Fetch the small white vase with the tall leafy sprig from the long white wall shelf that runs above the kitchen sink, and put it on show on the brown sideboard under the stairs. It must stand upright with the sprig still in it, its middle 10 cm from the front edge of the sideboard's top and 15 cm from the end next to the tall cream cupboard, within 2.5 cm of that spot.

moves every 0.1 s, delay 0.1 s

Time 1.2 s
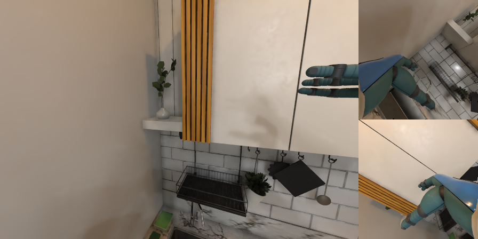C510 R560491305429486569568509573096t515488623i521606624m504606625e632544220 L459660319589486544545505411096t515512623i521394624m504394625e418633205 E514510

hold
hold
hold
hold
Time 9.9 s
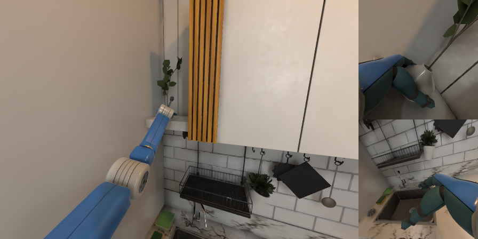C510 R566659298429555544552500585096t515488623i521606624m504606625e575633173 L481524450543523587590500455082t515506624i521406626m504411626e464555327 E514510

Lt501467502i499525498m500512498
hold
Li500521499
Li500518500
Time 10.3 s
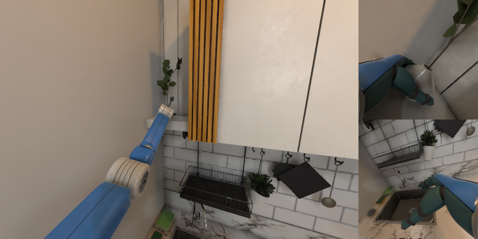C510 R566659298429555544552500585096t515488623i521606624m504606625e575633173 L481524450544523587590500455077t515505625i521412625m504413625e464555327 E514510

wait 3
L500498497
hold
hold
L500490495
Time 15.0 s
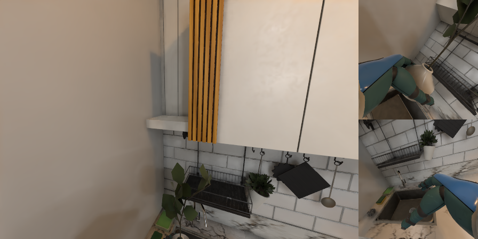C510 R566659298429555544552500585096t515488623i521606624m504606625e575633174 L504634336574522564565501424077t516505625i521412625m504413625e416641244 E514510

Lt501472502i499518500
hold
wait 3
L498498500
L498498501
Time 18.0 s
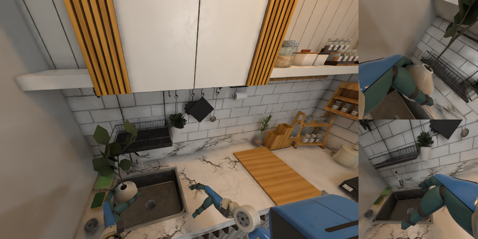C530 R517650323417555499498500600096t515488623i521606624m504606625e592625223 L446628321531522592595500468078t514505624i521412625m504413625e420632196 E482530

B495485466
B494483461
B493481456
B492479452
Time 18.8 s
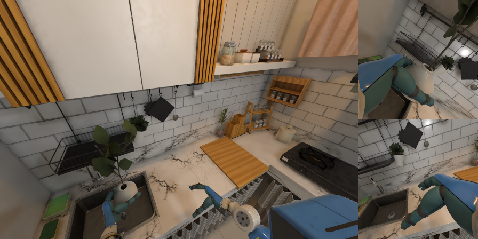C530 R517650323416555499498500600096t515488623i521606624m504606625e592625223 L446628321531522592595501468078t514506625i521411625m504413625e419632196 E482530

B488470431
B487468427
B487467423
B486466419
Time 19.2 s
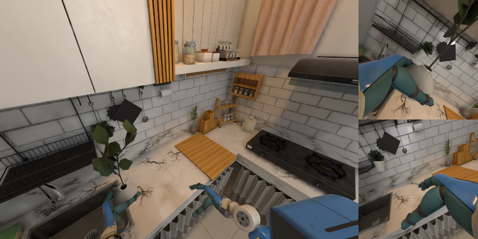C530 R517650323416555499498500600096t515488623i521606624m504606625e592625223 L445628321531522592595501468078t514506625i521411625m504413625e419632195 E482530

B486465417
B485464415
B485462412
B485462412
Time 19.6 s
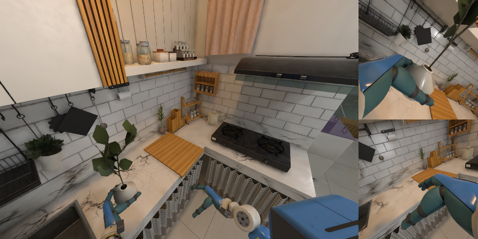C530 R517650323416555499498500600096t515488623i521606624m504606625e591625223 L445628321531522592595501468078t514506625i521411625m504413625e419632195 E482530

B484462411
B483461409
B484461408
B484461408
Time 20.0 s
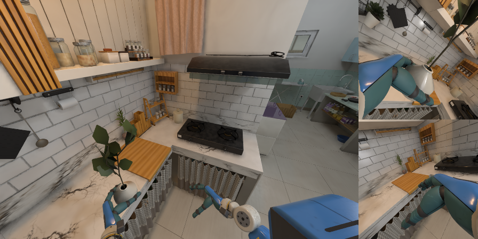C530 R517650323416555499498500600096t515488623i521606624m504606625e591625223 L445628321531522592595501468078t514506625i521411625m504413625e419632195 E482530

B484461408
B484461409
B484462410
B484462411
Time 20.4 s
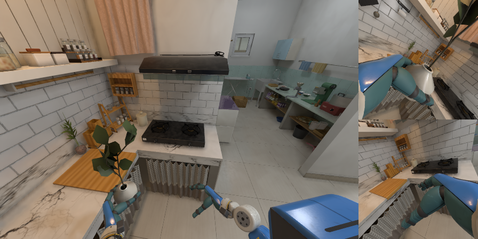C530 R517650323416555499498500600096t515488623i521606624m504606625e591625222 L445628321531522592595501468078t515506625i521411625m504413625e419632195 E482530

B485463413
B485462412
B485464416
B486465419
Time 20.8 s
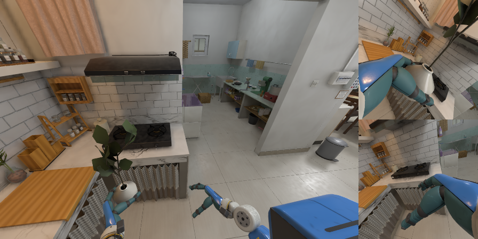C530 R517650323416555499498500600096t515488623i521606624m504606625e591625223 L445628321531522592595501468078t515506625i521411625m504413625e418632195 E482530

B486466421
B487467424
B488469427
B489471431
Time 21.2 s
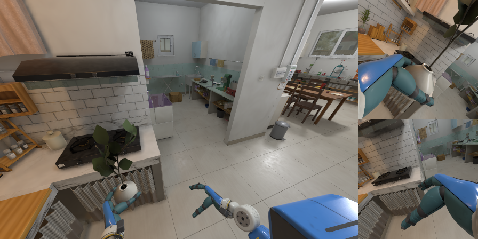C530 R517650323416555499498500600096t515488623i521606624m504606625e588625225 L445628321531523592595501468078t515506625i521411625m504413625e417632193 E482530

B489472434
B490473439
B491476444
B492478448
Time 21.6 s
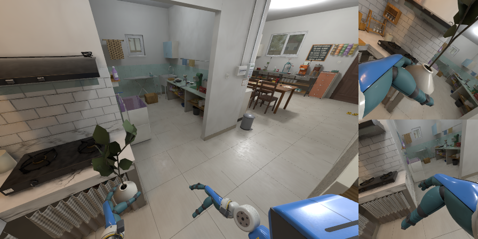C530 R516650323416555499498500600096t515488623i521606624m504606625e589625224 L445628321531522592595501468078t515506625i521411625m504413625e417632194 E482530

B492479452
B493481457
B494484463
B495486467
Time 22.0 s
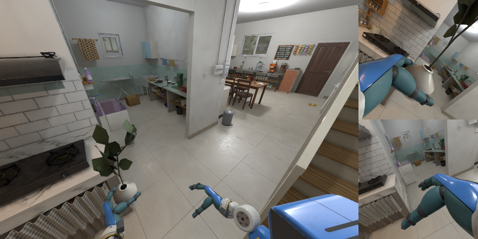C530 R516650323416555499498500600096t515488623i521606624m504606625e590625223 L445628321531522592595501468078t515506625i521411625m504413625e418632196 E482530

B496488473
B497491479
B498493484
B498496490
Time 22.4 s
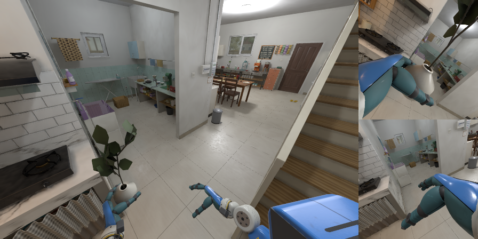C530 R516650323416555499498500600096t515488623i521606624m504606625e590625223 L445628321531522592595501468078t515506625i521411625m504413625e418632196 E482530

hold
L498498498
hold
hold
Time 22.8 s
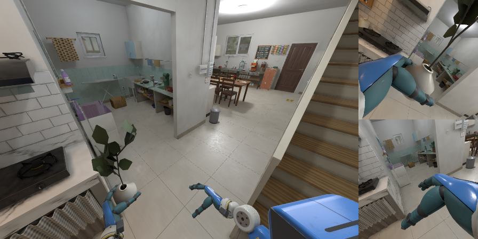C530 R516650323416555499498500600096t515488623i521606624m504606625e590625223 L445628321531522592595501468078t515506625i521411625m504413625e418632196 E482530

hold
hold
hold
hold
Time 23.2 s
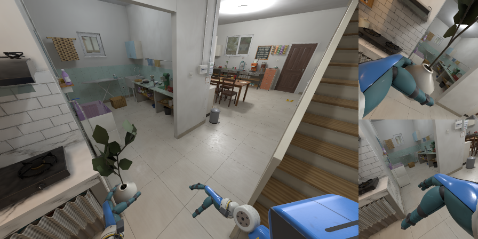C530 R517650323416555499498500600096t515488623i521606624m504606625e591625223 L445628321531522592595501468078t515506625i521411625m504413625e419632196 E482530

B503500499
B506500497
B510500495
B514501494
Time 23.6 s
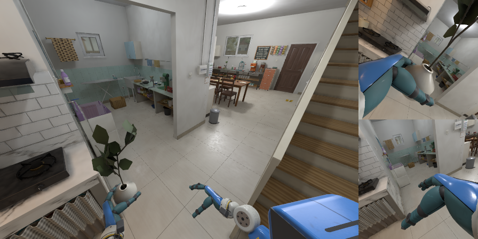C530 R517650323416555499498500600096t515488623i521606624m504606625e591625224 L445628321531522592595501468078t515506625i521411625m504413625e418632197 E482530

B518501493
B521501491
B524500489
B528500487
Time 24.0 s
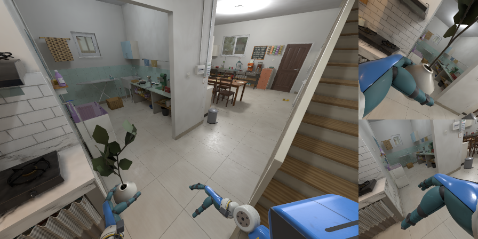C530 R517650323416555499498500600096t515488623i521606624m504606625e591625223 L445628321531522592595501468078t515506625i521411625m504413625e419632196 E482530

B532500486
B535500485
B538500483
B541501481
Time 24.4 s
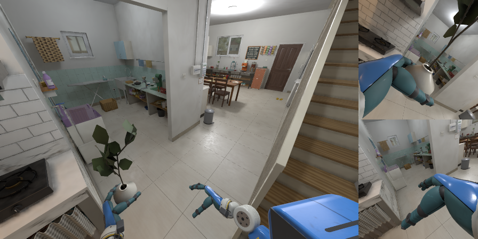C530 R517650323416555499498500600096t515488623i521606624m504606625e591625224 L445628321531522592595501468078t515506625i521411625m504413625e418632196 E482530

B545501480
B548501479
B551500478
B553500476
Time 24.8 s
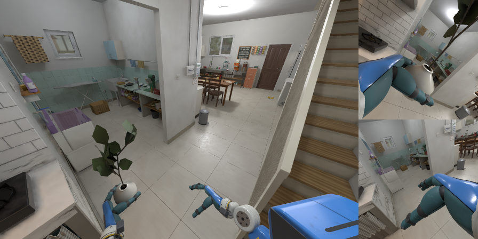C530 R517650323416555499498500600096t515488623i521606624m504606625e591625224 L445628321531522592595501468078t515506625i521411625m504413625e419632197 E482530

B555500475
B558500474
B562500473
B563500472
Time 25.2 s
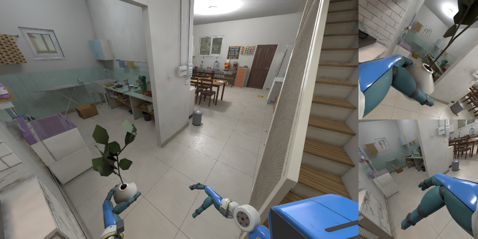C530 R517650323416555499498500600096t515488623i521606624m504606625e592625222 L445628321531522592595501468078t515506625i521411625m504413625e420632193 E482530

B567500470
B568500470
B571500469
B571500468
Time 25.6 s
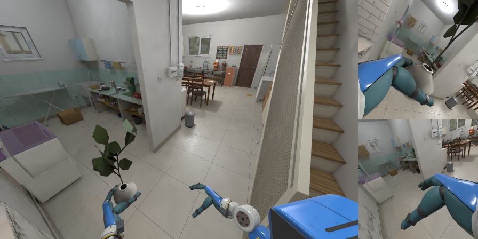C530 R517650323416555499498500600096t515488623i521606624m504606625e591625224 L445628321531522592595501468078t515506625i521411625m504413625e419632196 E482530

B573500468
B575499467
B578499466
B578499465
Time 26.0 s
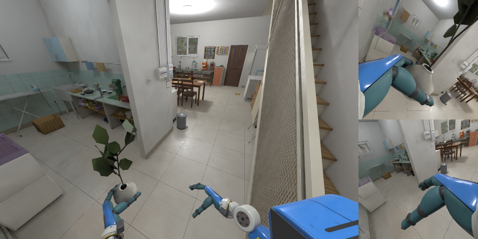C530 R517650323416555499498500600096t515488623i521606624m504606625e591625224 L445628321531522592595501468078t515506625i521411625m504413625e419632197 E482530

B580500464
B579500465
B581500464
B580499464
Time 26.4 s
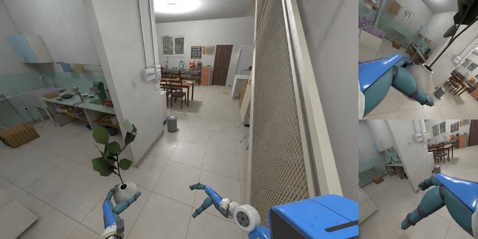C530 R517650323416555499498500600096t515488623i521606624m504606625e593625220 L445628321531522592595501468078t515506625i521411625m504413625e421632191 E482530

B582499463
B581499464
B582500464
B582499464
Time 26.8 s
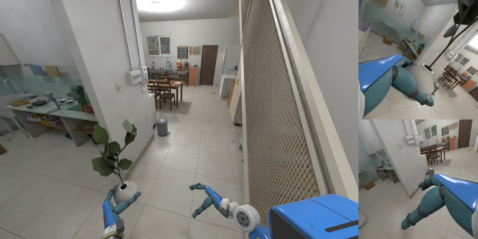C530 R517650323416555499498500600096t515488623i521606624m504606625e591625223 L445628321531522592595501468078t515506625i521411625m504413625e419632196 E482530

B581499464
B580499464
B579500465
B579500465
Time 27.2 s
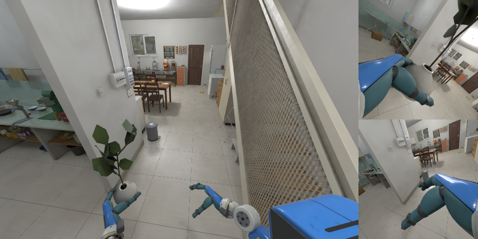C530 R517650323416555499498500600096t515488623i521606624m504606625e592625223 L445628321531522592595500468078t515506625i521411625m504413625e419632195 E482530

B579500465
B578500465
B577499466
B576499466
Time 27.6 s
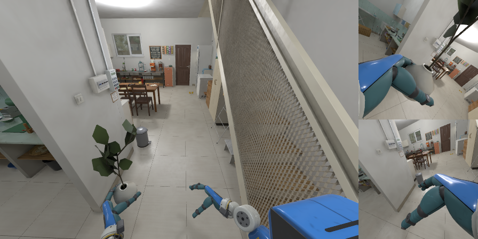C530 R517650323416555499498500600096t515488623i521606624m504606625e592625223 L445628321531522592595501468078t515506625i521411625m504413625e419632196 E482530

B574500467
B571500468
B571500469
B567500471
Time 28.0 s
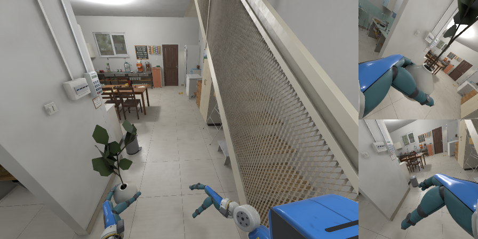C530 R517650323416555499498500600096t515488623i521606624m504606625e592625223 L445628321531522592595500468078t515506625i521411625m504413625e419632195 E482530

B566500471
B563500472
B560500473
B558500474
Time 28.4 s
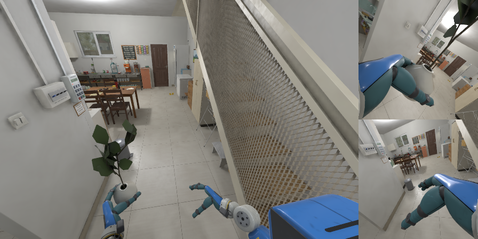C530 R517650323416555499498500600096t515488623i521606624m504606625e591625223 L445628321531522592595501468078t515506625i521411625m504413625e419632195 E482530

Lt503472503m500510500 B556500475
B554500476
B550500478
B546500479
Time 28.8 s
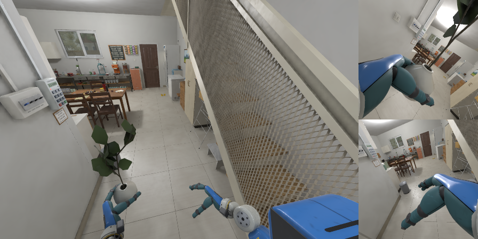C530 R517650323416555499498500600096t515488623i521606624m504606625e591625223 L445628321531522592595501468079t515506625i521411625m503413626e419632195 E482530

B544501480
B541501482
B538500484
B534500485
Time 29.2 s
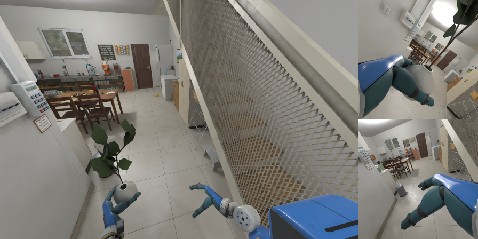C530 R517650323416555499498500600096t515488623i521606624m504606625e592625221 L445628321531522592595501468079t515506625i521411625m503413626e419632193 E482530

B531500486
B527501487
B524500489
B521500491
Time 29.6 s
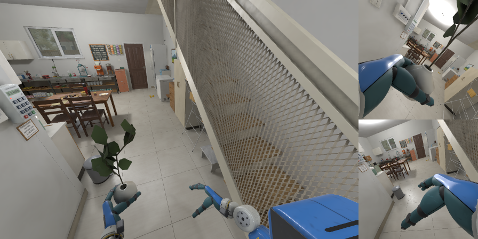C530 R517650323416555499498500600096t515488623i521606624m504606625e591625222 L445628321531523592595501468079t515506625i521411625m503413626e419632195 E482530

B517500493
B513501494
B509501496
B506500497
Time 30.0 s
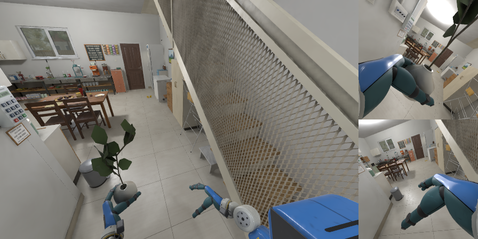C530 R517650323416555499498500600096t515488623i521606624m504606625e591625222 L445628321531523592595501468079t515506625i521411625m503413626e419632194 E482530

hold
hold
hold
B501500500
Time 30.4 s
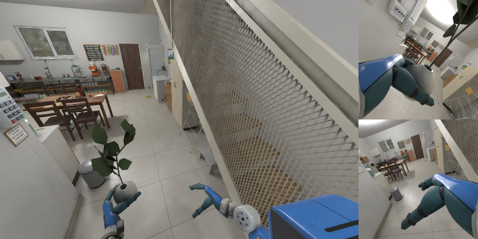C530 R517650323416555499498500600096t515488623i521606624m504606625e591625223 L445628321531522592595501468079t515506625i521411625m503413626e419632196 E482530

B504500500
B507500500
B511500500
B515501500
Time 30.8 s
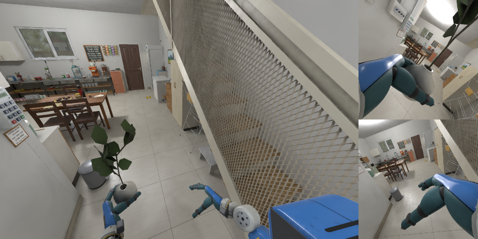C530 R517650323416555499498500600096t515488623i521606624m504606625e591625224 L445628321531522592595501468079t515506625i521411625m503413626e418632196 E482530

Lt501472502 B519501500
B522501501
B526500501
B530500501
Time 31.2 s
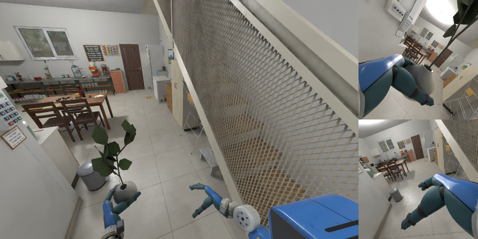C530 R517650323416555499498500600096t515488623i521606624m504606625e591625224 L445628321531522592595501468078t515505625i521412625m503413626e418632196 E482530

B533501500
B536501501
B539501501
B543501501
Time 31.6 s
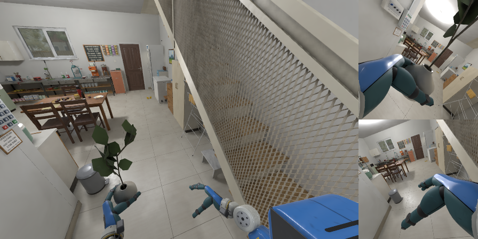C530 R517650323416555499498500600096t515488623i521606624m504606625e591625224 L445628321531522592595501468078t514505625i521412625m503413626e418632196 E482530

B546501501
B549501501
B551501501
B554502501
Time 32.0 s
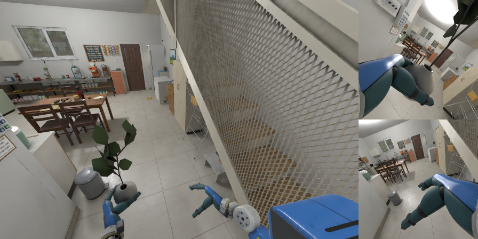C530 R517650323416555499498500600096t515488623i521606624m504606625e591625223 L445628321531522592595501468078t514505625i521412625m503413626e418632196 E482530

B558502501
B560502501
B563501501
B565501501
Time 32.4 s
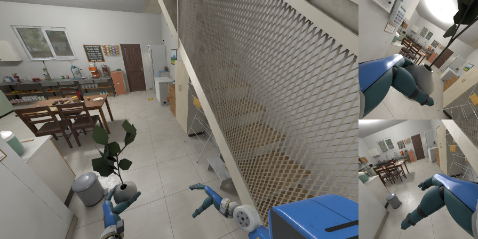C530 R517650323416555499498500600096t515488623i521606624m504606625e591625224 L445628321531522592595501468078t514505625i521412625m503413626e418632196 E482530

B567502502
B570502502
B571502501
B574502501
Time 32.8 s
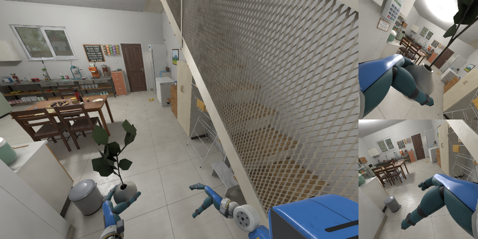C530 R517650323416555499498500600096t515488623i521606624m504606625e591625224 L445628321531522592595501468078t514505625i521412625m503413626e418632196 E482530

B574502502
B576502502
B578502501
B579502501
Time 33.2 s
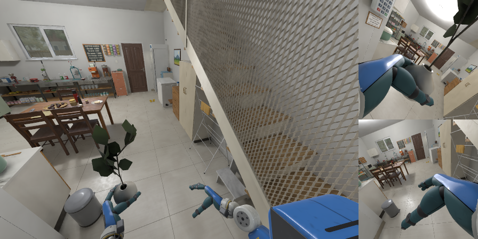C530 R517650323416555499498500600096t515488623i521606624m504606625e591625223 L445628321531522592595501468078t514505625i521412625m503413626e418632196 E482530

B579502502
B580502502
B581502502
B581502502
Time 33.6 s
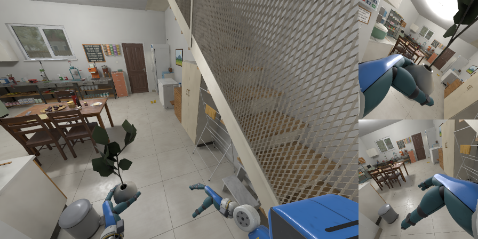C530 R517650323416555499498500600096t515488623i521606624m504606625e591625223 L445628321531522592595501468078t514505625i521412625m503413626e418632196 E482530

B581502502
B582502501
B581502501
B582502502
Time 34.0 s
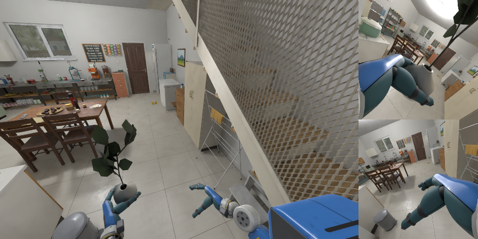C530 R517650323416555499498500600096t515488623i521606624m504606625e591625223 L445628321531522592595501468078t514505625i521412625m503413626e419632196 E482530

B581502502
B579502502
B579502501
B579502501
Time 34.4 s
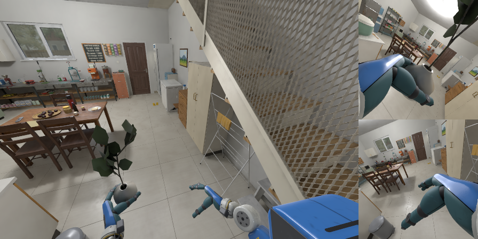C530 R517650323416555499498500600096t515488623i521606624m504606625e591625222 L445628321531523592595501468078t514505625i521412625m503413626e419632195 E482530

B578502501
B576502502
B574502502
B573502502
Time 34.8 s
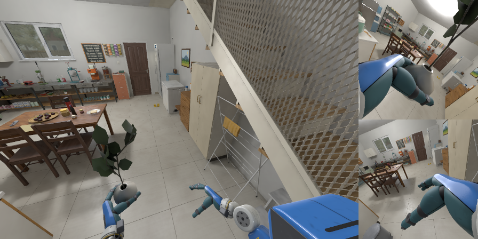C530 R517650323416555499498500600096t515488623i521606624m504606625e591625223 L445628321531522592595501468078t514505625i521412625m503413626e419632195 E482530

B571502501
B569502501
B567502501
B564501502
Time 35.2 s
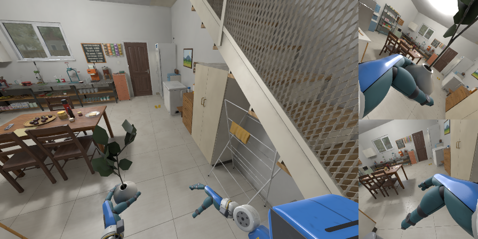C530 R517650323416555499498500600096t515488623i521606624m504606625e591625223 L445628321531522592595501468078t514505625i521412625m503413626e419632195 E482530

B562501502
B561501501
B558502501
B554502501
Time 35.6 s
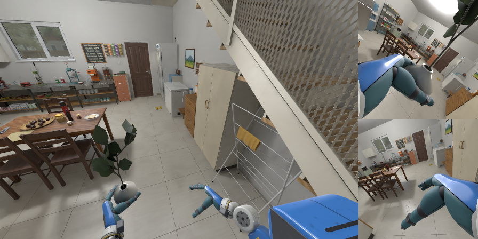C530 R517650323416555499498500600096t515488623i521606624m504606625e591625223 L445628321531522592595501468078t514505625i521412625m503413626e419632195 E482530

B552502501
B549501501
B546501501
B543501501
